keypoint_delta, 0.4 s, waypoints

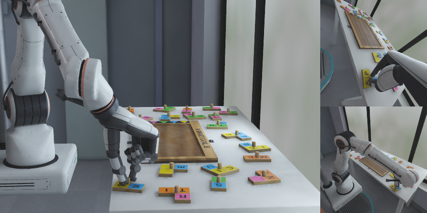R -79 416 1102, 0 100 0, 72 0 69, 0, tips 21 52 177, 22 82 179, 9 62 106, -14 57 94, -30 55 85. Base. Camera 448, 0 22 98, 100 0 0

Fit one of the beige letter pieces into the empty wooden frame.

R500497500t500508498i501492498m500500495r500500496l500500496 B500500500
